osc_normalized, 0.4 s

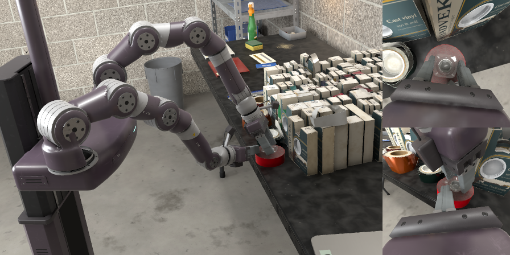R 501 312 891, 66 71 -25, 75 -62 23, 0. L 554 325 895, 43 -5 -90, -13 -99 0, 55. Camera 585 -1195 1708, -18 89 -42, 98 15 -11

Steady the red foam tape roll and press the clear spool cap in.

[0.000, 0.000, 0.000, 0.000, 0.000, 0.000, 1.00, 0.000, 0.004, -0.028, 0.000, 0.000, 0.000, -0.48]
